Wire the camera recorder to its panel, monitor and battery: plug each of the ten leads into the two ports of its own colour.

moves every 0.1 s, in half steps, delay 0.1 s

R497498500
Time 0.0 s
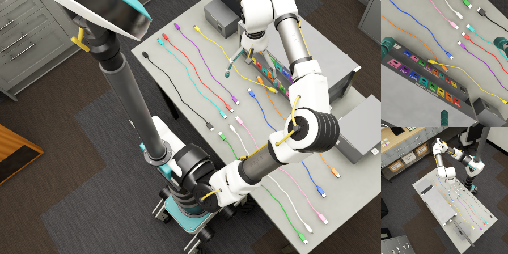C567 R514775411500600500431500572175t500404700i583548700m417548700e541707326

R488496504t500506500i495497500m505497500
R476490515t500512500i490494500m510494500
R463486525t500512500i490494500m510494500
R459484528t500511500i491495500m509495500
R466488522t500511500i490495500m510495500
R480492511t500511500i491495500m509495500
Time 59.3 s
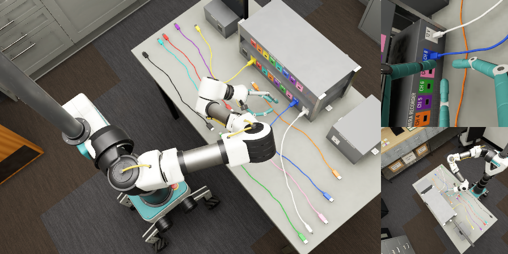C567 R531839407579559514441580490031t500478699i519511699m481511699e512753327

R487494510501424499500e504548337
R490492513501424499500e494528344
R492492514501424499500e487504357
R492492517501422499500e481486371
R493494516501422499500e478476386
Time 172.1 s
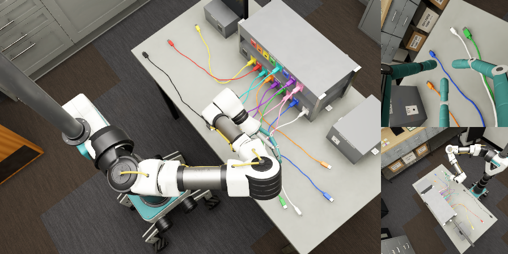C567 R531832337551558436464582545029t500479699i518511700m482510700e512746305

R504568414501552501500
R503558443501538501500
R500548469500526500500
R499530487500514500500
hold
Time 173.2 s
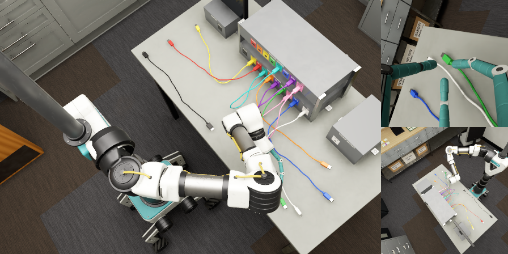C567 R532848321531559425477581554029t500479699i518511700m482510700e512754299

R524550436501498499500
R521548442
R517540458t500502500i497498500m503499500
R508524475i496497499m504498499
R501512490t500508498i488493496m511494496
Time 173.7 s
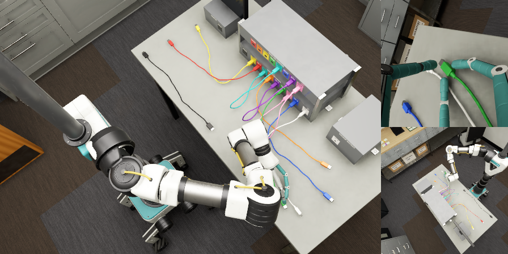C567 R537856311532559425477581554024t500480699i516509700m484507699e511758292

R499506496t500504501i496498500m503500501
Rt500503501i502501501m498503502
Rt500502501m497505502
Rt500502499i497499499m502502500
Rt500509497i486493496m511497497
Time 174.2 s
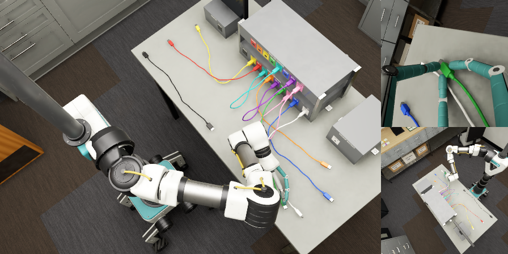C567 R537857311532559426477581554015t500487699i514507699m487504698e510758292

Rt500516494i477488491m521491492
R497498500500500500500t500519492i472485487m527488488
Rt500515493m527489488
Rt500514495
R497494500
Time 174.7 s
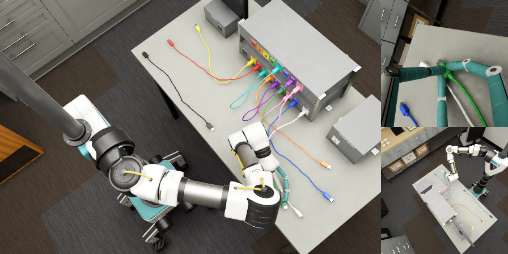C567 R537857310532559426477581554005t500496695i511504699m489501698e510758292

R496484501500496500500
R494470506500490500500
R490450518500480500500t500512495i473486487e497476486
R486436534499472499500e499468490
R480428565499460499500e503466508
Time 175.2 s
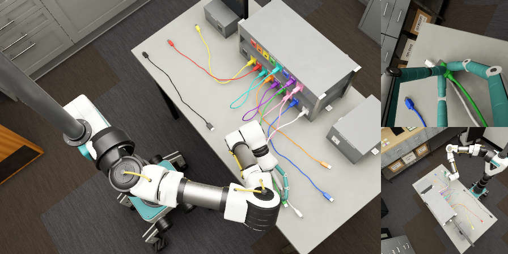C567 R536850313539559429472581552004t500497696i511504699m489501698e510755290

R475430593499452499500e507470530
R472436616499446499500e510474552
R471442629499444499500e511474568
R469444633499444499500e510472575
R469444633499444499500
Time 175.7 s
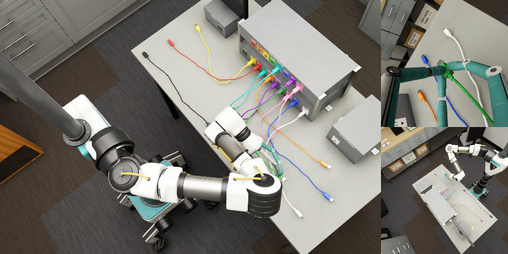C567 R533837339564558449455581537004t500497696i511504699m489501698e512748301

R471438632499444499500
R472438630499444499500
R472434630501446499500
R473432629501446499500e494448542
R473432626501446499500
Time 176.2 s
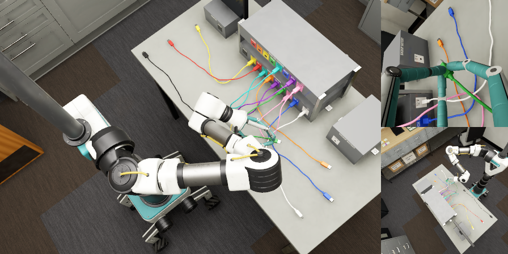C567 R528822372580557483444582513004t500497696i511504699m489501698e512740315

R475434627499444499500
R476440629499444499500
R476444632501442499500
R476454634501442499500e497488506
R476462634501442499500e504518496
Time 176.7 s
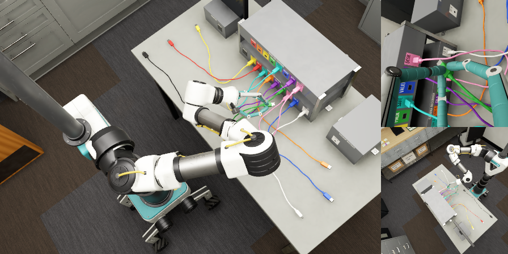C567 R524811400581557514444582491004t500497696i511504699m489501698e510731322

R482478634501442499500i473485487m527491488e508540491
R490490632501442499500e508538489
R505510617501448499500e511548483
R514524596503456497500e510552482
R521536566501468499500e508552480
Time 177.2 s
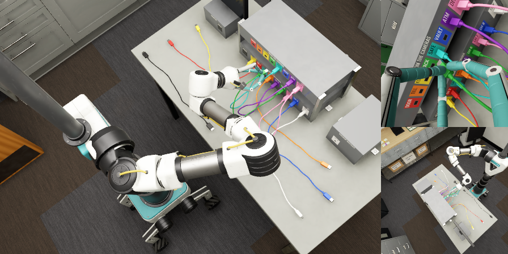C567 R522811429570556544453583470004t500497696i511504699m489502698e512740322

R523534540503478500500
R514524520
hold
hold
hold
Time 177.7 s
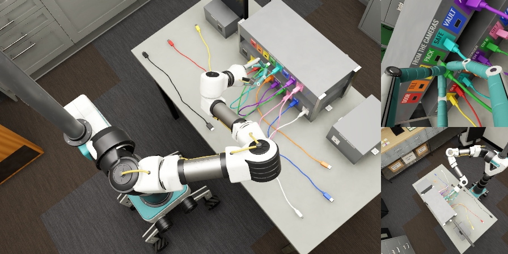C567 R525816435566556551456583467004t500497696i511504699m489502698e512744320

hold
R503498503494498497500
R507498504490494496500
R510498507490494496500
R509498508e499488504
R507498510
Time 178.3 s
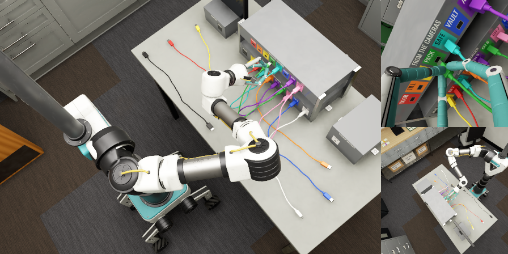C567 R527816435565557550458582462004t500497696i511504699m489502698e512743321

R507496510
R506500506
R506498506
R507498507
R509498508
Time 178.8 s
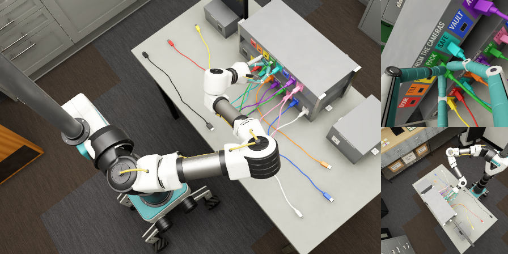C567 R528816437565557550458582461004t500497695i511504699m489502698e512742322

R511498508m527489489
R511496508
R511496508
R514496511
hold
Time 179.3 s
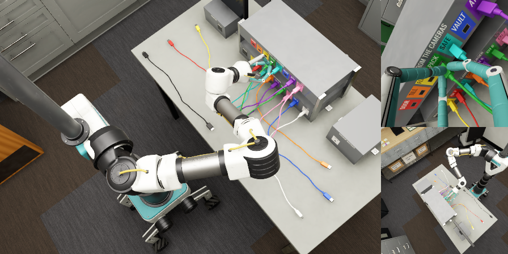C567 R529816437565557550458582461004t500498695i511505699m489502698e512742322

hold
hold
R503500503t500507498i479489491m521491492
R500500500t500502500i493496498m507497498
R496502499t500499500i501500500m499500500
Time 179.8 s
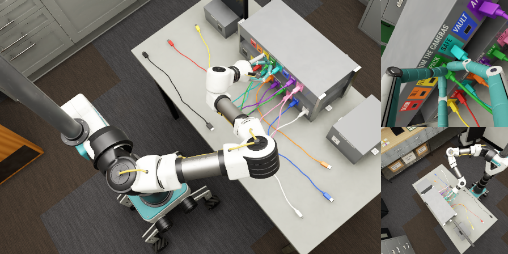C567 R530815438565557550458582461004t500499695i512505699m488503698e512742322

R493502496t500499500i501501500m499501500
R490500496t500498500i501501500m499501500
R489500494501502499500t500498500i501501500m499502500
R482506490510502490500t500493501i504503500m497504500
R477512486518504482500t500496502i500502500m501502500e504560493
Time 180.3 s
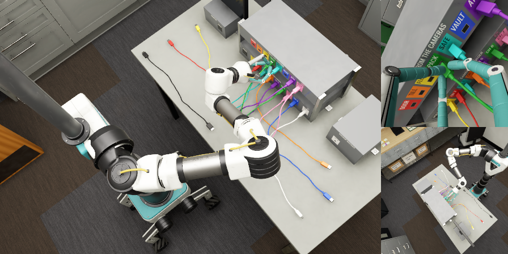C567 R529816437566555551459583463011t500494695i514505699m486505698e512743322

R472516483527504476500t500491504m502502501e504590487
R473518482528504474500t500496502i494499499m505499499e501602484
R479512487521502482500t500503500i491497498m508497498e499578487
R487504493e497546492
Rt500498501i504504502m497502502
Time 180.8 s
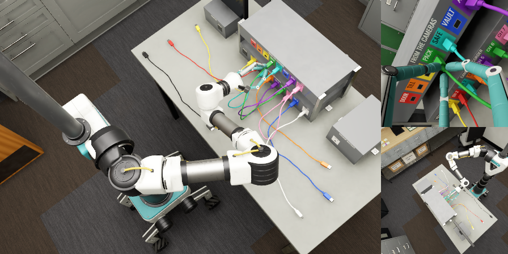C567 R525818434574536556471593478005t500490698i508503698m493504697e512759320

R496498501501500499500i501502502m496503502
Rt500501500i497500500m501499500
R497498500t500509497i489495496m510494496
Rt500510497i490495496m511494496
Rt500498501i501501501m497502502
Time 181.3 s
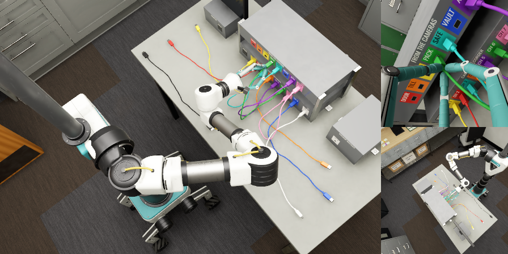C567 R525818434574536556472593478004t500490698i507504698m494504698e512760320

Rt500502499i495497498m503498499
Rt500508497i488493495m510494496
Rt500513495i483491492m515491493
Rt500512496i484491493
R500498503t500508498i488493495m511494496
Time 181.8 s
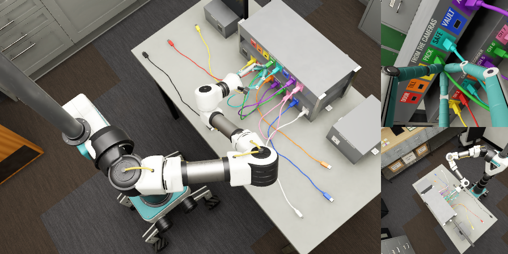C567 R525818434574536556472593478002t500491698i506503698m493503698e512760320

R503496506t500509497i486492494m513493495
R509492508t500510496i485492493m514492494
R514490511t500510496
R520486514
R526486517
R528486517
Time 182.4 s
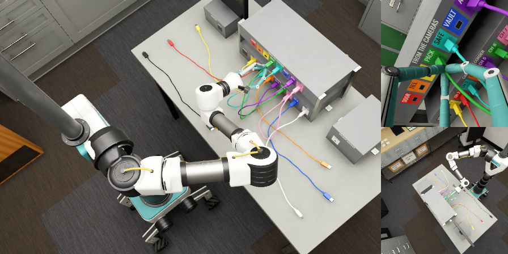C567 R526817435574536556471593478002t500494696i506505698m493505698e512759320

R526488517
R524488515
hold
hold
R509494506t500504500
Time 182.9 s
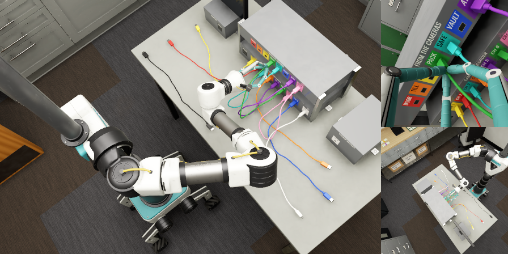C567 R527816435574537556471593477003t500497695i506508698m494508698e512759320

R497498497t500500501i490490496m509490496
R493498496t500493503i501496499m500496499
R491496494t500488503i508500501m493500501
R493494496t500489503i509502501m493502501
R492492494t500493502i508503502m493502502
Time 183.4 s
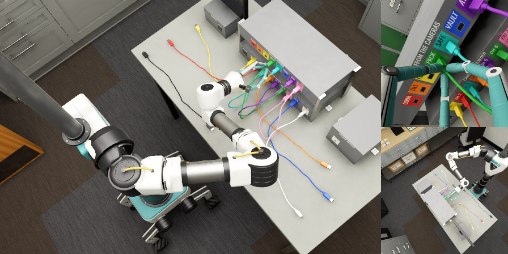C567 R526816435574536556472593478015t500485699i511506698m488507699e512760319

R489486494t500498501i506503502m497501501
R486478492t500497500i507504501m497502500
R480468492500506500500t500493500i511507501m494504500e501480504
R475464489499514501500t500493500i506504500e500482520
R459458487497526503500i501501499
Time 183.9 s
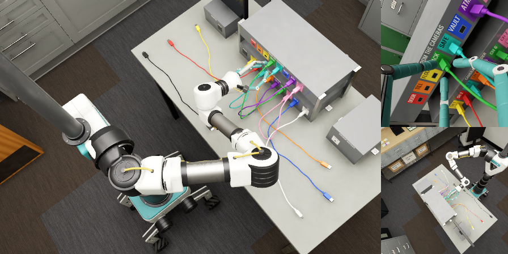C567 R523811432577536553470593479037t500476700i524513700m480512700e513757320

R442460485497536506500
R435470483497538506500
R439484485496536504500i499500500
R446492486497532503500
R448496490499528504500e479486578
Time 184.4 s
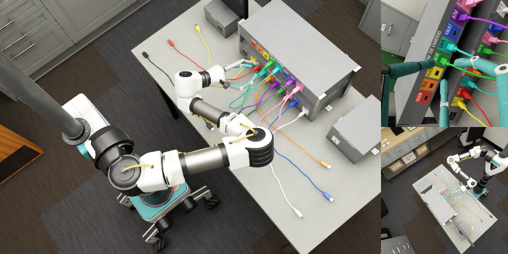C567 R512807427586541531462591486036t500476700i521512699m479512700e509760338

R443500489497530506500e468400601
R429502483499540507500
R415506475497554508500e407326656
R401516469497564508500e386362654
R395522466499570510500e382406636
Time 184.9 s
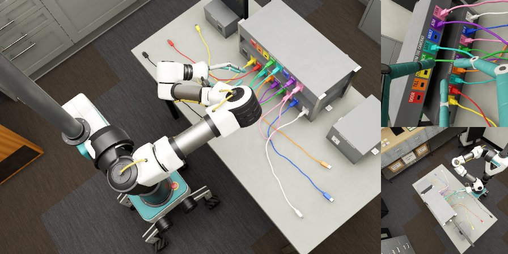C567 R498809422589545505455589498036t500476700i521512699m479512700e495734367

R390534464499572513500e387446613
R390544464500572514500e394468595
R392558464503570514500e394474584
R397570462504568513500e407494571
R404582466506564511500e437530555
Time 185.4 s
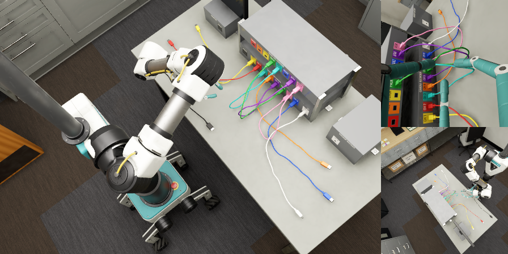C567 R472822411574553459454585526036t500476700i521512699m479512700e470726389

R411592468506560511500e468568541
R428594473506554508500e490584527
R443590478504546507500e504590516
R463576486504534504500e511578506
R477560492503522503500e510560501
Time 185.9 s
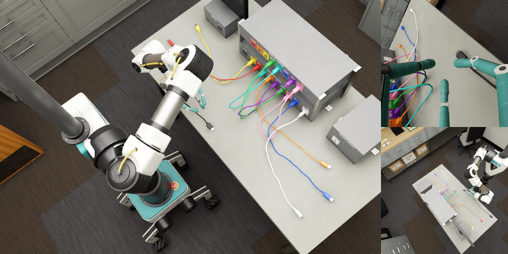C567 R458840405554557439462582543036t500476700i521512699m479512700e467742395

R490538496503512503500e506536500
Re504514499
hold
hold
hold
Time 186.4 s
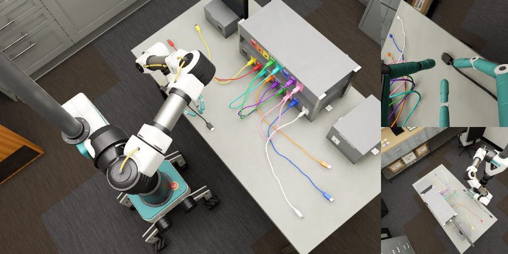C567 R457845404550559436463581546036t500476700i521512699m479512700e467746395

R510508487
R520522472
R534540455
R542552446501498499500
R538550450
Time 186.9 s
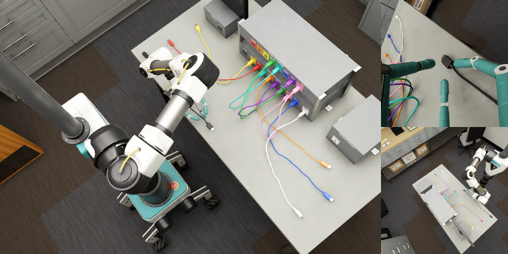C567 R462851398550559437463581546036t500476700i521512699m479512700e472748392

R528540463t500503500i498499500m503498500
R515524479t500504499i497498499m504498499
R504514490t500509497i489494497m512493496
Rt500504500i497499500m504498500e499502501
Rt500502501i498500501m502499501
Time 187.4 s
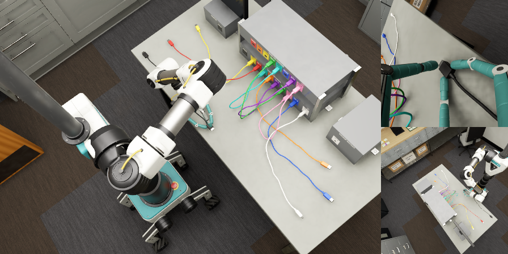C567 R466857393551559437463581546021t500483699i516507698m485507699e475751390

Rt500501502i503504502m497503502
Rt500504500m498503500
Rt500501500i500502501m501501500
Rt500507497i490496497m511495496
Rt500514494i480490492m521489492
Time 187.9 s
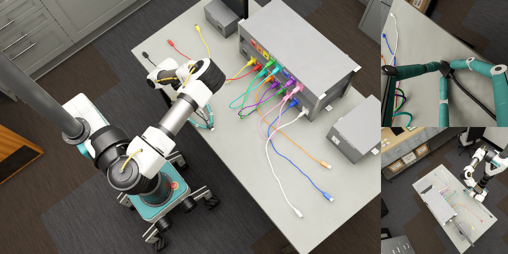C567 R466857393551559437463581546018t500486699i516507699m486507699e475751390

Rt500519492i473486488m528485488
hold
R497496500t500509497i473490489
R499484501499496499500m527490489
R497468503499492499500
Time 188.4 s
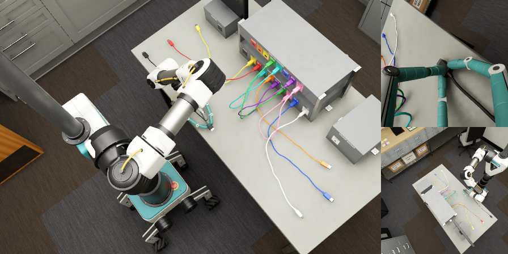C567 R466857393551559437463581546009t500495695i514504698m487502698e475751390

R499444510499484499500
R501424518500476500500m527491488
R509402537500466500500i473491489e493422496
R516390552499458499500e489414494
R523388571499450499500m528491488e483414494
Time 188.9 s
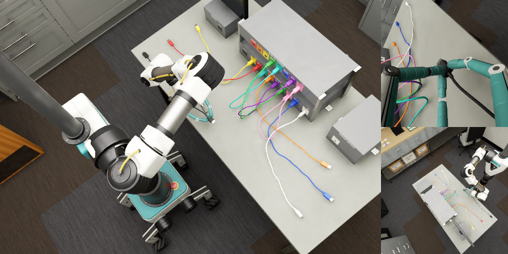C567 R469838401565558451454581536009t500495695i514504698m488503698e474737389

R527398583499444499500e483420492
R533412595497440497500i472491489
R536430600499436496500t500508497m528492488
R537454605500434497500
R540474605500432497500
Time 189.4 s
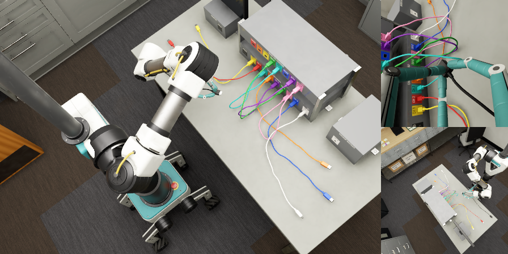C567 R477823422580557481444582514009t500495695i514504698m488503698e471723387

R543498607500432497500i472492489
R544516606500432497500m529492488e528508480
R544542603500432497500e548544477
R543564599501434499500e573582466
R543584593501438499500i471492489e585618457
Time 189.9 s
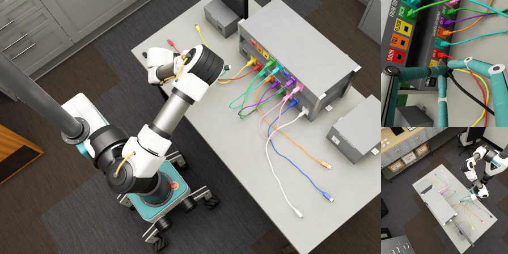C567 R488829450579556525447583483008t500496695i514504698m488503698e478727383

R545592588503442500500t500507498e590644443
R548590576501450499500i471492488e580642436
R550574564503460497500m529493487e563624436
R541558547501470499500m530493487e544598448
R534538534503480500500e530574459
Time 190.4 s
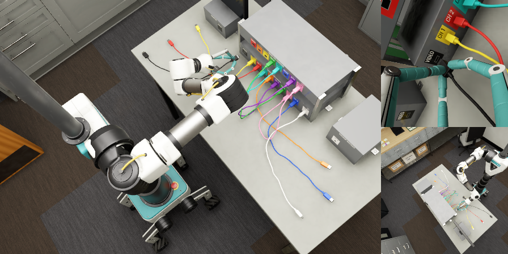C567 R497845466568555548455583467008t500496695i514505698m488503698e493754372

R520522520e520548469
Re508522486
Ri470492488
hold
Rm530493487
R500498500
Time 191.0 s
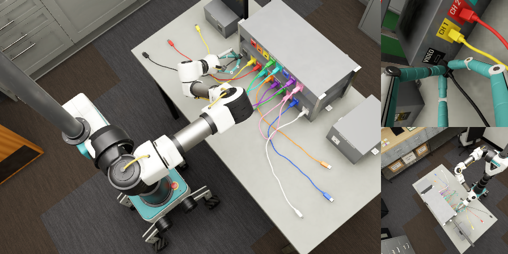C567 R499847468566555551456583467008t500496695i514505698m488503698e495759368

R506498506494498500500t500506498e504506493
R511500511490494501500e506506491
R511500514490496501500m530494487e504510493
R510498513e506514489
R507498510
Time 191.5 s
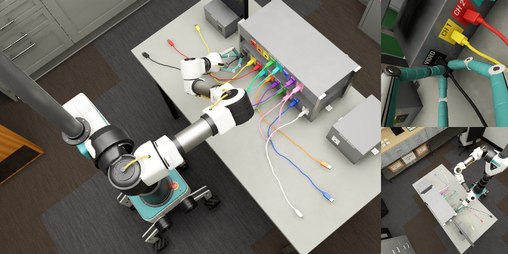C567 R501848470565558549456581462008t500496695i514505698m488504698e496761367

R507496507t500505498i470493488
R506498506
R507498507i471493488
R509498506
R510498507t500504499
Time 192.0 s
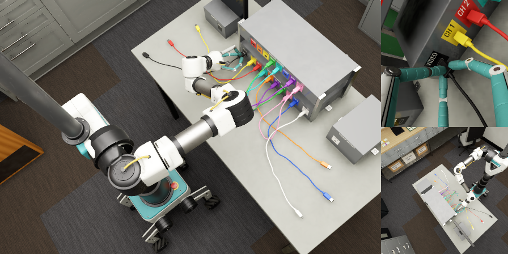C567 R502848471564558549456581462008t500497695i514507698m488505698e496761367

R511496506t500503499
R513496507i471491488m531493487
R514496508
R517496508t500502500e504514490
hold
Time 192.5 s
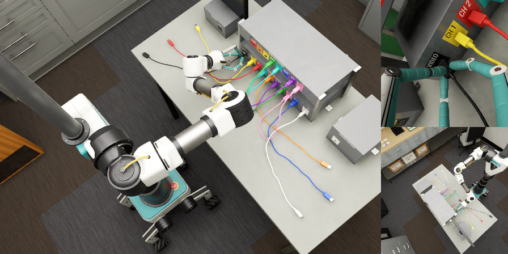C567 R503848472564559549456581461008t500499694i514508698m488507698e496762366

Rt500501500
hold
hold
R509498511501512499500
R509498514501520499500
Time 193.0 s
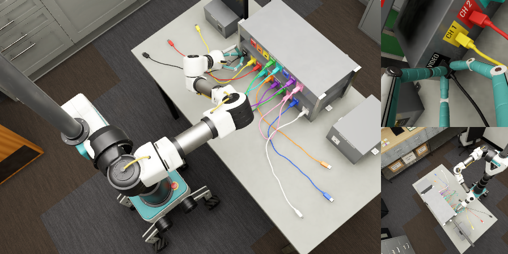C567 R503847472565559549455581462008t500499694i514508698m488507698e496763366

R509498511501510499500
R514496503500490497500t500500501i470490488
R520496494501474499500t500499501
R521496493501472499500e537496443
R517498500501490499500e517520469
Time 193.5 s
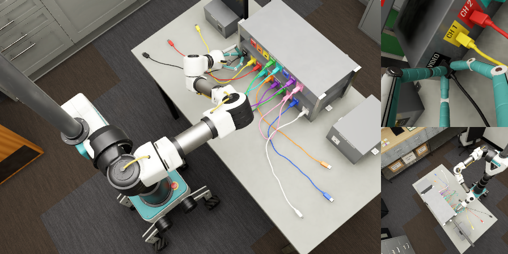C567 R504847472562559552457581459009t500498695i515509698m488507698e498763363

R510498510501508499500e494532503
R507498513500516497500e486526517
hold
hold
hold
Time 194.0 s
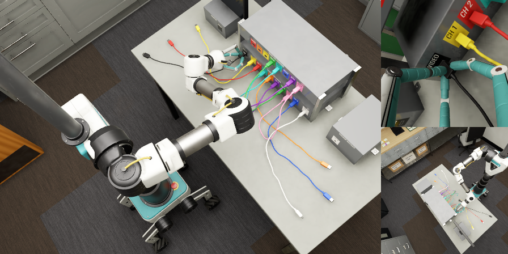C567 R503848472564559549456581461009t500498695i515509698m488508698e497767364

R509496511503514497500m531490486
R504496516503528497500
R501498521501536499500
R501498521500540497500m531490487
R503498520501538499500i469490488
